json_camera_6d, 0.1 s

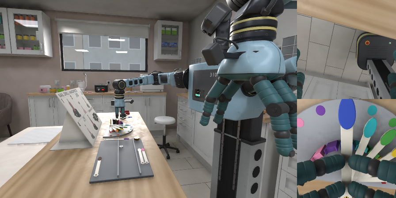R -185 130 1014, 0 99 13, 24 13 -96, 2, tips 19 -9 109, 19 10 109, -19 9 109, -19 -9 109. L 156 47 258, -1 99 14, -42 -13 90, 112, tips 19 66 131, 19 -66 131, -19 -66 131, -19 66 131. Base. Camera 336, 1 -99 -13
{"right": {"position": [-0.185, 0.130, 1.014], "rotation": [0.971, -0.027, 0.237, 0.239, 0.127, -0.963], "gripper": 0.002, "thumb": [0.019, -0.009, 0.109], "index": [0.019, 0.010, 0.109], "middle": [-0.019, 0.009, 0.109], "ring": [-0.019, -0.009, 0.109]}, "left": {"position": [0.156, 0.047, 0.258], "rotation": [-0.906, 0.049, -0.421, -0.424, -0.126, 0.897], "gripper": 0.112, "thumb": [0.019, 0.066, 0.131], "index": [0.019, -0.066, 0.131], "middle": [-0.019, -0.066, 0.131], "ring": [-0.019, 0.066, 0.131]}, "base": [0.000, 0.000, 0.000]}

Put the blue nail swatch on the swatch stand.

{"right": {"position": [-0.199, 0.132, 1.010], "rotation": [0.971, -0.022, 0.239, 0.240, 0.130, -0.962], "gripper": 0.000, "thumb": [0.019, -0.006, 0.108], "index": [0.019, 0.005, 0.106], "middle": [-0.019, 0.004, 0.106], "ring": [-0.019, -0.005, 0.106]}, "left": {"position": [0.156, 0.047, 0.259], "rotation": [-0.906, 0.050, -0.421, -0.424, -0.128, 0.897], "gripper": 0.112, "thumb": [0.019, 0.066, 0.131], "index": [0.019, -0.066, 0.131], "middle": [-0.019, -0.066, 0.131], "ring": [-0.019, 0.066, 0.131]}, "base": [0.000, 0.000, 0.000]}
